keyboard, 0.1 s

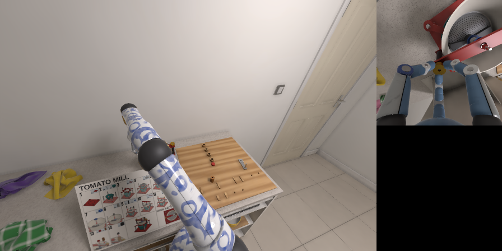R -278 532 519, -1 100 -1, 73 0 -68, 20, tips 0 -18 145, 16 9 145, -17 8 145. Base. Camera 1621, 0 57 82, 100 0 0

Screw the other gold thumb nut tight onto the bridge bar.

> a1 r1 s1 x15 index 1 -1 1
